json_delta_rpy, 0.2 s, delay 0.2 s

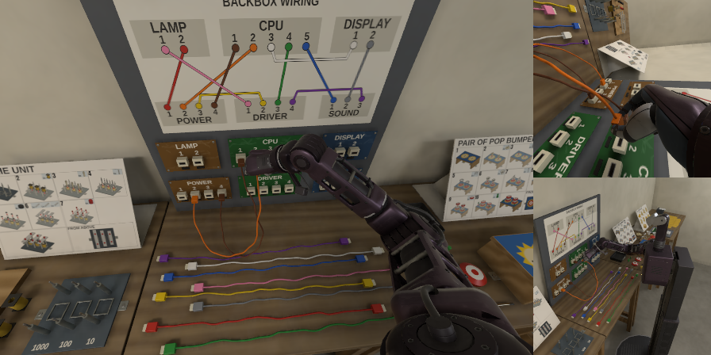R 558 -185 1122, 65 -16 -75, 28 96 4, 7, tips 12 26 104, 13 53 105, 5 38 53, -8 36 47, -18 36 42. Base. Head -23 43. Camera 127 -35 1527, 67 -28 -68, -39 -92 0

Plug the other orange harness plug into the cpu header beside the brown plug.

{"arm": {"position": {"x": 8.7, "y": -2.0, "z": -1.9}, "grip": 0.00, "thumb": {"thumb_x": -0.3, "thumb_y": -6.8, "thumb_z": 3.2}, "index": {"index_x": -0.7, "index_y": 6.6, "index_z": 2.8}}}
